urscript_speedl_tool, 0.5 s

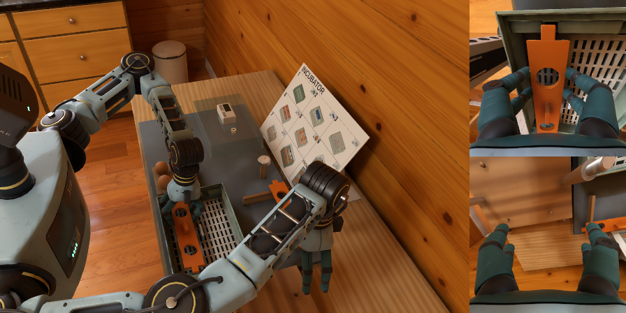R 153 699 446, 0 100 0, -12 0 99, 112, tips 19 -66 131, 19 66 131, -19 66 131, -19 -66 131. L -145 844 676, -14 99 -9, 95 16 28, 44, tips 19 30 130, 19 -30 131, -19 -30 131, -19 30 131. Base. Camera 925, 0 68 74, 100 0 0

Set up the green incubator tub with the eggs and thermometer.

speedl(in_tool([0.000, 0.001, 0.000, 0.00, 0.00, 0.00]), a=5) # right
rq_move(0) # right
set_thumb([0.000, 0.000, 0.000]) # right
set_index([0.000, 0.000, 0.000]) # right
set_middle([0.000, 0.000, 0.000]) # right
set_ring([0.000, 0.000, 0.000]) # right
speedl(in_tool([0.005, 0.003, 0.013, 0.00, 0.07, -0.01]), a=5) # left
rq_move(189) # left
set_thumb([0.000, 0.000, 0.000]) # left
set_index([0.000, 0.000, 0.000]) # left
set_middle([0.000, 0.000, 0.000]) # left
set_ring([0.000, 0.000, 0.000]) # left
set_base([0.000, 0.000, 0.000])
